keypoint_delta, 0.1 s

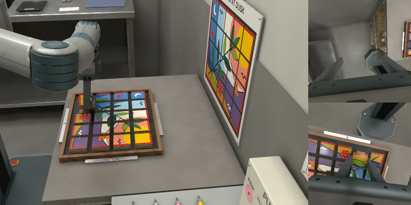R -248 617 973, -13 99 -2, -17 0 99, 53. L -192 362 1500, 0 100 0, 10 0 -99, 128. Base. Camera 673, 0 54 84, 100 0 0

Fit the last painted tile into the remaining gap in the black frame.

R489507499492499507502499496 L501500500 B500500500
